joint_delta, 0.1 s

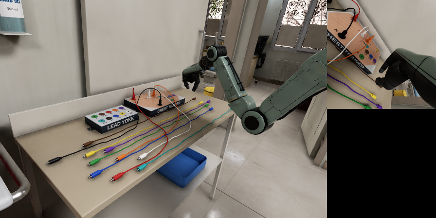R joints -7 23 115 -9 -92 -21, 680 40 115, 18 -31 -94, 95 30 8, 8, tips 19 37 149, 21 76 150, 7 52 89, -13 48 79. Torso joints 548. Base. Camera -114 749 424, 76 -52 -40, -53 -85 9

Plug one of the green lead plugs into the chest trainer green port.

R460415547362579453501t500500500i500500500m500500500r500500500 B500500500
